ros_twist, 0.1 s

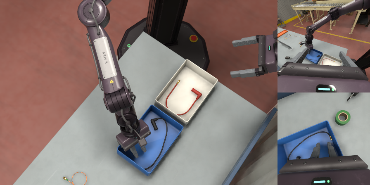R 690 -285 56, 40 21 -89, 46 -89 0, 25. L 531 17 415, -20 -84 -50, -93 32 -18, 110. Camera 1073 -439 1610, -36 11 -93, 15 99 6

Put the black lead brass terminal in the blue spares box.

right_twist: {linear: {x: -0.028, y: -0.006, z: 0.183}, angular: {x: 0.07, y: -0.26, z: 0.00}}
right_gripper: {position: 0.025}
left_twist: {linear: {x: 0.000, y: 0.000, z: 0.000}, angular: {x: 0.00, y: 0.00, z: 0.00}}
left_gripper: {position: 0.110}
